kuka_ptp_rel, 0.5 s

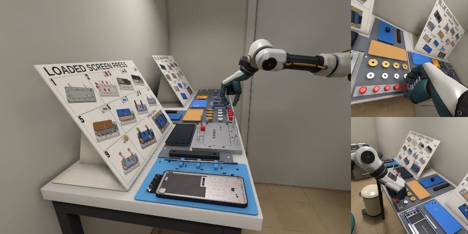R joints 14 63 91 38 -71 44, 475 -615 50, 0 1 -100, 75 -66 0, 19, tips 15 30 124, 24 64 126, 6 64 126, -10 40 66, -21 39 60. Torso joints 273. Base. Camera 651 146 240, 7 -95 -31, -100 -6 -6

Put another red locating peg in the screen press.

PTP_REL {A1 -0.38, A2 -0.62, A3 -0.30, A4 -0.91, A5 0.59, A6 -0.07}
GRIP(18.9)
